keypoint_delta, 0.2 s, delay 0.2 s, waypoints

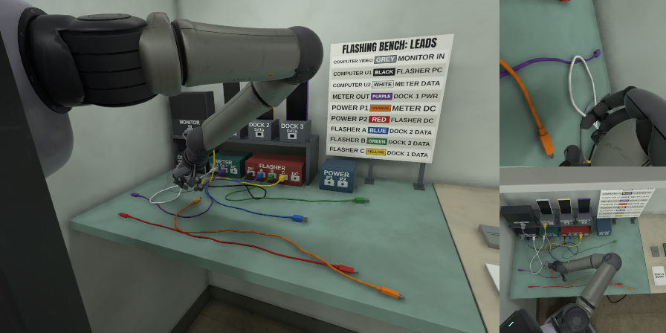R -180 316 737, 19 90 39, -90 0 43, 12, tips 14 22 91, 15 57 92, 6 37 62, -8 34 55. Base. Camera 362, -2 33 95, 100 5 0

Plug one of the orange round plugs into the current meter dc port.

R501508501494500500502500496t499500500i500499500m500500500r500500500
